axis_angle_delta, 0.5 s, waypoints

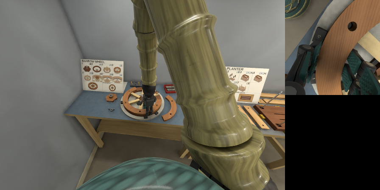R 546 -269 40, 0 0 -100, 99 -13 0, 46. Base. Head -24 43. Camera 126 -35 645, 67 -30 -68, -41 -91 0

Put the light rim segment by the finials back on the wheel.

position: 0.0 0.0 0.0; gripper: 6.0
